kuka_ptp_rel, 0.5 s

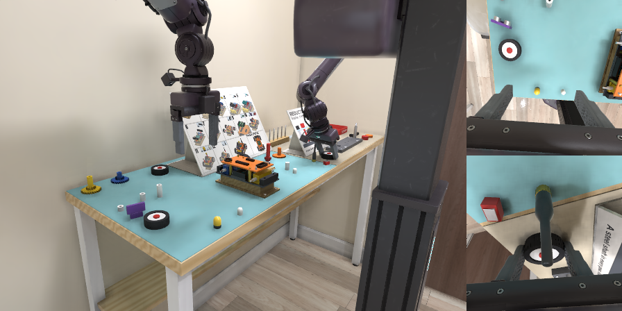R joints 64 64 -121 102 -64 -40 -122, 249 -443 18, -12 -49 -87, 97 -22 -1, 57. L joints 95 62 -119 135 -70 -15 -21, 300 220 181, 0 0 -100, -2 -100 0, 93. Torso joints 856. Base. Camera -202 695 364, 61 -74 -29, -77 -64 1

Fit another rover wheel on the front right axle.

R: PTP_REL {A1 7.28, A2 12.45, A3 3.91, A4 14.65, A5 -5.77, A6 1.95, A7 -2.39}
R: GRIP(46.3)
L: PTP_REL {A1 0.01, A2 0.06, A3 -0.01, A4 0.06, A5 -0.01, A6 -0.03, A7 0.00}
